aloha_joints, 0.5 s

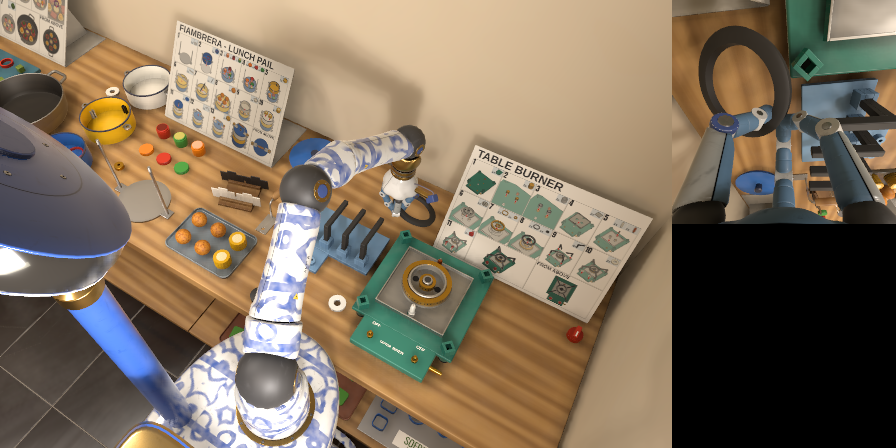R joints -25 57 -40 68 37 68 -163, 640 42 958, -1 2 -100, -83 56 2, 2, tips 0 -21 148, 2 1 141, -4 2 142. Torso joints 584. Base. Camera -162 -278 2079, 49 31 -81, 54 -84 1
[-0.430, 0.988, -0.706, 1.192, 0.648, 1.190, -2.837, 0.02, 0.000, -0.021, 0.148, 0.002, 0.001, 0.141, -0.004, 0.002, 0.142, 0.584, 0.000, 0.000, 0.000]

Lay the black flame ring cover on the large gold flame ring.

[-0.447, 0.977, -0.715, 1.208, 0.638, 1.171, -2.832, 0.14, 0.000, 0.014, 0.123, -0.010, -0.016, 0.129, 0.015, -0.016, 0.124, 0.585, 0.000, 0.000, 0.000]
